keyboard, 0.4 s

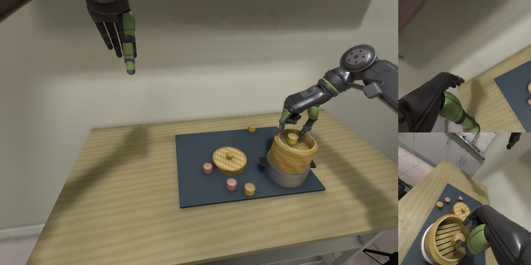R 275 342 454, 0 100 -2, -100 0 7, 24, tips 15 19 124, 15 74 125, 6 43 74, -10 40 65, -22 40 58. L -151 130 435, 0 100 0, 26 0 -96, 96, tips 15 12 123, 21 -106 124, 4 -106 125, -13 -107 122, -28 -104 102. Base. Camera 518, 0 61 79, 100 0 0

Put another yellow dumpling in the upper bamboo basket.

R> a47 r14 s36 k2 e14 j1 ring 0 0 1
